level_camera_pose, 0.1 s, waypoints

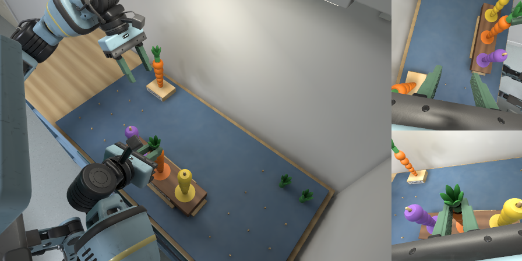R -92 586 322, 43 57 71, 85 0 -52, 17. L -145 530 538, 35 88 -32, -66 -1 -75, 52. Base. Camera 774, 2 84 55, 100 -3 0
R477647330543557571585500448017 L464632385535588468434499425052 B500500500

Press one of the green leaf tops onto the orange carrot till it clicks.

R477649330542558570586501449000 L464633385535588468434499425052 B500501500
